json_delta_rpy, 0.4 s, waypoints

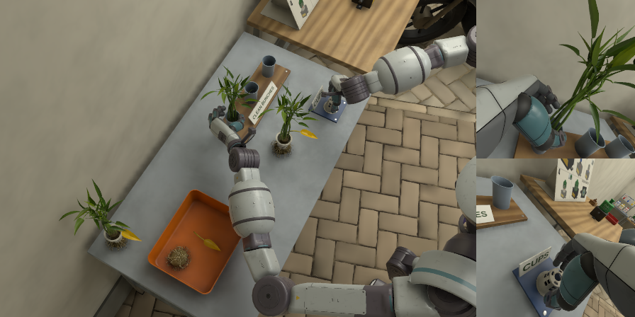R 681 -374 55, -2 5 -100, 53 -85 -6, 60, tips 22 18 153, 30 98 155, 6 98 155. L 948 -50 124, 25 -84 -48, -96 -28 -1, 50, tips 21 -23 153, 33 -93 154, 9 -93 154. Base. Camera 426 689 1598, 24 -37 -90, -82 -57 2

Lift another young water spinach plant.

{"right": {"position": {"x": -0.4, "y": 5.3, "z": 56.4}, "rotation": {"roll": 1.0, "pitch": -0.2, "yaw": -0.7}, "thumb": {"thumb_x": 0.1, "thumb_y": 0.1, "thumb_z": 0.0}, "index": {"index_x": 0.0, "index_y": 0.7, "index_z": -0.1}, "middle": {"middle_x": -0.5, "middle_y": 0.7, "middle_z": -0.1}}, "left": {"position": {"x": -21.5, "y": 43.7, "z": 11.4}, "rotation": {"roll": 0.0, "pitch": -0.3, "yaw": 0.3}, "thumb": {"thumb_x": -0.4, "thumb_y": -0.4, "thumb_z": 0.0}, "index": {"index_x": 0.0, "index_y": -0.3, "index_z": -0.1}, "middle": {"middle_x": 0.0, "middle_y": 0.1, "middle_z": -0.1}}, "base": {"forward": 0.0, "left": -0.1, "turn_left": 0.0}}
